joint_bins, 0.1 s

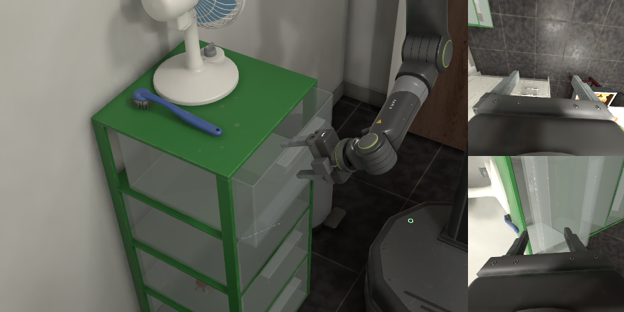R joints 2 -11 79 -72 -88 10, 401 -329 852, 0 -87 -49, 0 49 -87, 73. L joints 45 10 62 11 -106 7, 641 236 987, 0 0 -100, 0 100 0, 110. Torso joints 861. Camera 1346 203 1884, -59 -43 -68, -55 83 -5

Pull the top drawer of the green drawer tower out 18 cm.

127 131 139 145 126 119 170 128 128 128 128 128 128 255 128
